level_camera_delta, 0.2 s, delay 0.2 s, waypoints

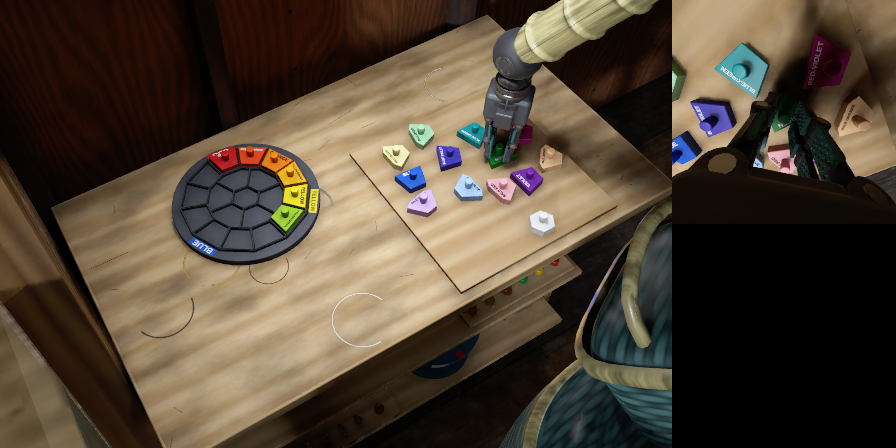R 277 1141 1002, 0 100 0, 94 0 -34, 24. Base. Camera 1188, -3 81 58, 100 4 0

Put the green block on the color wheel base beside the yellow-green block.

R499497500500501500476 B500500500
